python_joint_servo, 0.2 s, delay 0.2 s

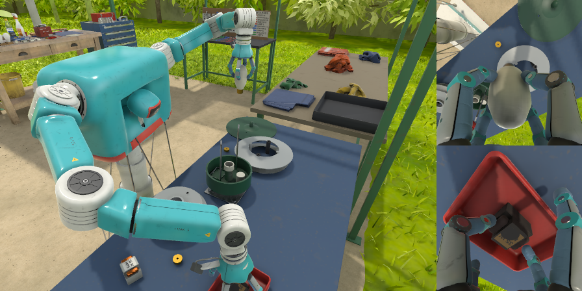R joints 63 52 -71 65 79 -70 -48, 577 -382 51, 11 -4 -99, 27 96 -1, 53, tips 0 -32 122, 76 0 122, 0 35 123, -76 0 122. L joints 98 79 -70 110 -67 99 143, 402 299 372, 0 0 -100, 4 100 0, 45, tips 0 29 122, 29 0 123, 0 -29 122, -29 0 122. Torso joints 445. Base. Camera 629 -704 679, -26 80 -54, 95 31 1
right.servo_j([1.099, 0.907, -1.230, 1.126, 1.374, -1.220, -0.840])
right.gripper.move(0.053)
right.move_thumb(0.000, -0.032, 0.122)
right.move_index(0.076, 0.000, 0.122)
right.move_middle(0.000, 0.035, 0.123)
right.move_ring(-0.076, 0.000, 0.122)
left.servo_j([1.711, 1.375, -1.221, 1.924, -1.162, 1.733, 2.492])
left.gripper.move(0.045)
left.move_thumb(0.000, 0.029, 0.122)
left.move_index(0.029, 0.000, 0.123)
left.move_middle(0.000, -0.029, 0.122)
left.move_ring(-0.029, 0.000, 0.122)
torso.move(0.445)
base.move(0.000, 0.000, 0.000)

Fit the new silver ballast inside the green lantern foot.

right.servo_j([1.164, 1.020, -1.179, 1.277, 1.420, -1.343, -0.816])
right.gripper.move(0.072)
right.move_thumb(0.000, -0.042, 0.123)
right.move_index(0.092, 0.000, 0.112)
right.move_middle(0.000, 0.043, 0.123)
right.move_ring(-0.092, 0.000, 0.112)
left.servo_j([1.712, 1.374, -1.220, 1.925, -1.162, 1.733, 2.494])
left.gripper.move(0.030)
left.move_thumb(0.001, 0.000, 0.107)
left.move_index(-0.015, -0.001, 0.092)
left.move_middle(0.009, 0.014, 0.091)
left.move_ring(0.004, -0.002, 0.103)
